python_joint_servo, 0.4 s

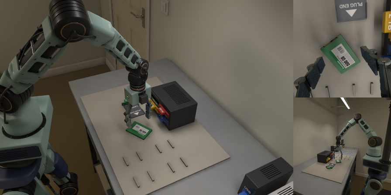R joints 23 39 40 115 -40 39 -72, 463 78 69, 1 1 -100, 91 42 1, 90. Torso joints 443. Base. Camera 341 -728 846, 15 77 -62, 98 -19 1
arm.servo_j([0.399, 0.685, 0.706, 2.012, -0.694, 0.687, -1.249])
arm.gripper.move(0.090)
torso.move(0.443)
base.move(0.000, 0.000, 0.000)

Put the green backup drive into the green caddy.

arm.servo_j([0.487, 0.728, 0.792, 2.017, -0.790, 0.728, -1.550])
torso.move(0.441)
